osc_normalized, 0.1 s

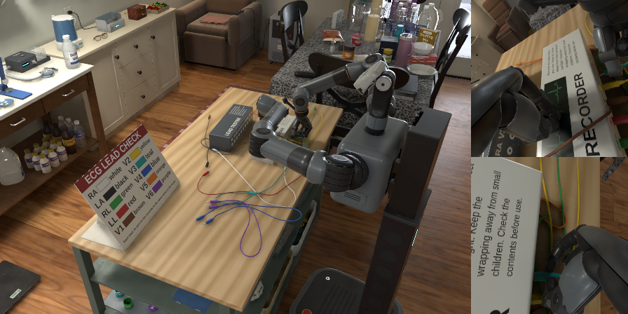R 481 -340 32, 13 47 -88, -34 -81 -48, 0, tips 15 34 107, 25 54 109, 6 45 63, -14 43 56. L 577 -231 101, -1 0 -100, -50 86 0, 0, tips 16 -41 123, 24 -51 125, 6 -50 124, -13 -48 121. Base. Camera -230 1270 1129, 45 -69 -57, -84 -55 0

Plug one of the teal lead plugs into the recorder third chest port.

[-0.012, 0.000, 0.000, 0.000, 0.000, 0.000, 1.00, 0.002, 0.010, -0.007, 0.000, -0.013, -0.007, 0.000, 0.000, 0.000, 0.000, 0.000, 0.000, 0.000, 0.000, 0.000, 0.000, 0.000, 0.000, 1.00, 0.001, -0.008, -0.004, 0.000, 0.006, -0.003, 0.000, 0.000, 0.000, 0.000, 0.000, 0.000, 0.000, 0.000, 0.000]
